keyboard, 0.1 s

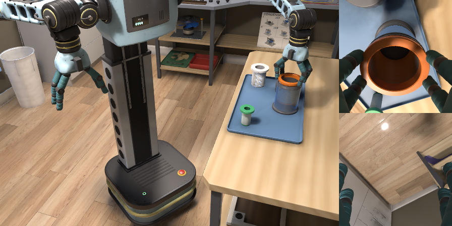R -264 461 767, 0 100 0, 81 0 58, 112, tips 19 -66 131, 19 66 131, -19 66 131, -19 -66 131. L 428 613 1086, -1 100 -1, 72 0 -70, 71, tips 19 42 131, 19 -45 131, -19 -45 131, -19 43 131. Base. Camera 752, -2 57 82, 100 4 0

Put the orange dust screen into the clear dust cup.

L> x15 thumb 0 10 2 index -1 -16 5 middle 0 -16 5 ring 0 15 5
